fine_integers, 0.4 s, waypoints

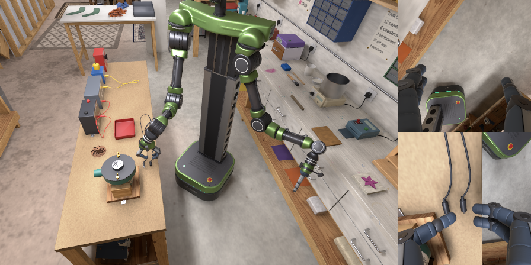R 610 -64 890, 2 9 -100, -69 72 5, 25, tips 0 -22 130, 12 20 130, -12 20 130. L 227 740 848, 8 6 -100, 99 -15 7, 126, tips 0 75 145, 12 -74 147, -12 -74 147. Base. Camera 1210 597 1972, -62 -35 -70, -54 84 5
60957,-6365,88990,-11520,28663,1165,2481,0,-2164,12977,1151,2026,13044,-1151,2027,13045,22673,73960,84803,23757,20397,1472,12610,0,7519,14543,1151,-7409,14653,-1152,-7409,14653,0,0,0

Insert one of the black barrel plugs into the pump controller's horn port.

60914,-6314,83612,-11663,28669,1156,2470,0,-2176,13031,1151,2009,13043,-1151,2008,13041,22662,73949,84804,23757,20398,1474,12610,0,7519,14542,1151,-7410,14652,-1152,-7410,14652,-7,-10,1
